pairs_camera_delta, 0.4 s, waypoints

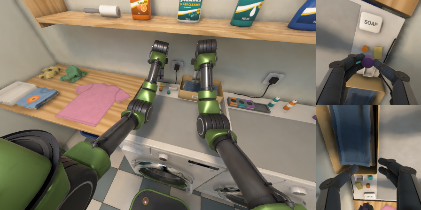R 235 -166 734, 2 64 77, -22 76 -62, 46, tips 0 -32 145, 12 31 147, -12 31 147. L 21 -206 820, 1 64 77, 6 -77 64, 16, tips 0 18 145, 12 -17 147, -12 -15 146. Base. Camera 583, 0 -68 -73

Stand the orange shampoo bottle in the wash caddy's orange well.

R: position x=+0 y=+0 z=+0 rotation rx=-0.6 ry=-0.4 rz=+0.1 grip=+1 thumb thumb_x=+0 thumb_y=+0 thumb_z=+0 index index_x=+0 index_y=+0 index_z=+0 middle middle_x=+0 middle_y=+0 middle_z=+0 | L: position x=-1 y=+0 z=+0 rotation rx=-0.3 ry=-0.3 rz=-0.3 grip=-15 thumb thumb_x=+0 thumb_y=-18 thumb_z=-7 index index_x=+0 index_y=+19 index_z=-8 middle middle_x=+0 middle_y=+17 middle_z=-7 | base forward=+0 left=-33 turn_left=+0.0
